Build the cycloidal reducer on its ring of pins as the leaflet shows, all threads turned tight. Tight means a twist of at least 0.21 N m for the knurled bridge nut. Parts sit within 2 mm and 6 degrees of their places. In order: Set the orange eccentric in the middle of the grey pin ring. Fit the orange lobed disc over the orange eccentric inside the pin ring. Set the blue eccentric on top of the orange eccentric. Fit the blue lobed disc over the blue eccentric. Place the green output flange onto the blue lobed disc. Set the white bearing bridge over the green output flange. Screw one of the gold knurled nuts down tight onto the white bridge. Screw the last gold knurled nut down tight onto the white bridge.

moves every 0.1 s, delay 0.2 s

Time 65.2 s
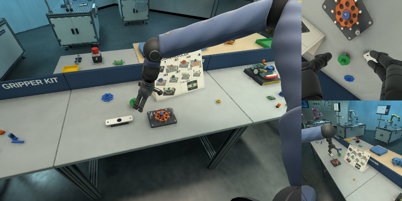C545 R483655399484596525459516410101t500433677i515558678m485557678e595529372 E487544

R459506510521466494500t500509500i500488488m500487486
R460508514522467492500t500509500i500487483m500488485
R461513518522468491500t500509498i500489488m500489490
R462515521523468490500t500512491i500492493m500497495e476513507
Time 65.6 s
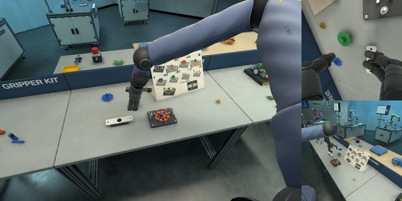C545 R465656403474588540509543410075t500444677i515542673m485540670e583530376 E487544

R464517523525469489500t500512486i500497498m500498498e472512507
R464518524526471488500t500512484i500497499m500498499e468513507
R464518524526472486500t500511490e464511506
R464518524526473486500t500505499m500499500e462511505
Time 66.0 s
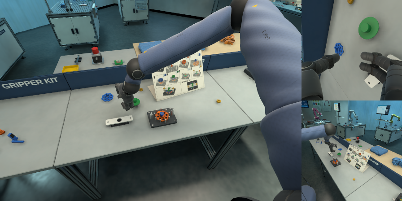C545 R448662412465578552553562443050t500458669i515531660m485532660e570533379 E487544

R466516523526476486500t500498505i500497499m500497499e474525505
R470515521524480486500t500497501i500499500m500499500e488540505
R477513518520484488500t500501496i500500501e496542504
R481510515517487491500t500504496i500501501e497536503
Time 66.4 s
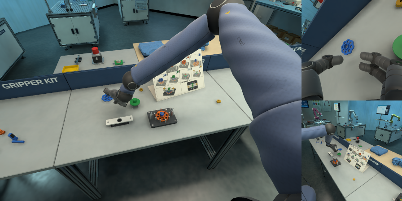C545 R433670423457564563580560493040t500466662i515529660m485530660e555539381 E487544

R486507509513491494500i500501500e497527502
R490503505509494496500t500502499e497517501
R495501502t500502500
hold
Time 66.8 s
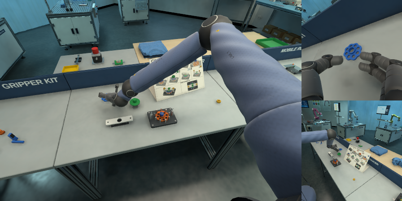C545 R424675429453555569587545522039t500468659i515529660m485529660e553553382 E487544

R500499500500500500500t500501500
hold
hold
hold
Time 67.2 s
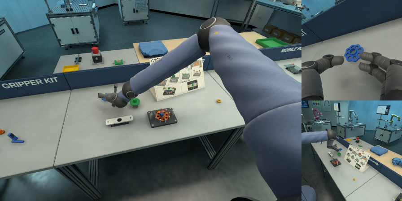C545 R423674430453553570587542526037t500469659i515529660m485529660e553554382 E487544

hold
R497499501494501498500
R494498505487503496500
R492497510479506494500
R491498513474508492500
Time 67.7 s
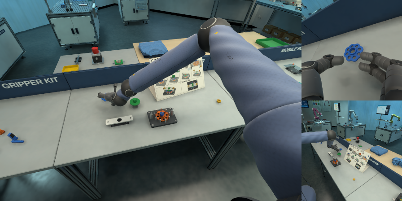C545 R423675431454558567588542523037t500470659i515529660m485529660e553554382 E487544

R490497515471510490500
R489497515470512488500
R490497513472512488500e439498495
R490498512476511488500
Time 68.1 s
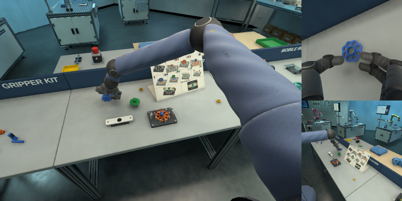C545 R420676437469584545593536497037t500470659i515529660m485529660e545554382 E487544

R492500511480509489500
R493503507484508491500
R495505506488507492500
R495508505489506493500e436516480
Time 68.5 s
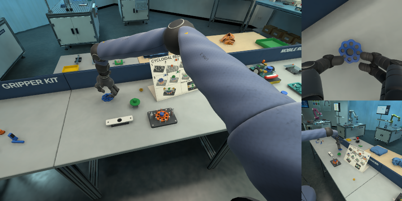C545 R417677441488598517595516473037t500470659i515529660m485529660e521554379 E487544

R495508505490505493500e429518474
R495510503494503495500e443523476
R497515500498501497500
R501516499
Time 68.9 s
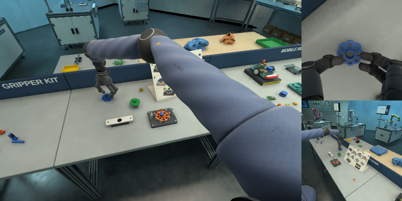C545 R416681443498600501593502464037t500470659i515529660m485529660e497560372 E487544

R501510499
hold
R500501498
hold
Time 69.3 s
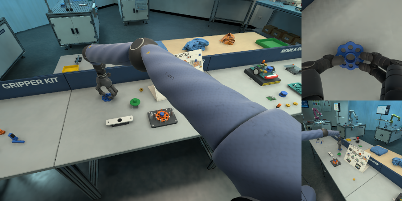C545 R415687444500600500593500463037t500470659i515529660m485529660e490566368 E487544

hold
hold
hold
R501499497
R502499496
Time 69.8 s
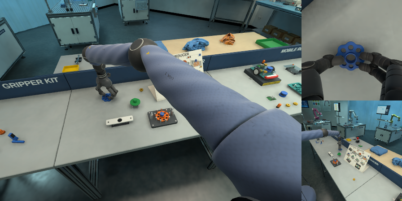C545 R415687444500600500593500463037t500470659i515529660m485529660e489566368 E487544

hold
hold
hold
R499500499t500505500i500495500m500496500
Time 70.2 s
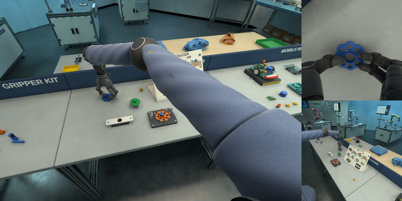C545 R416687444500600500593500463037t500470659i515529660m485529660e490566369 E487544

hold
R499500499i500495500m500496500
Rt500503500i500495500m500496500
Ri500495500m500496500
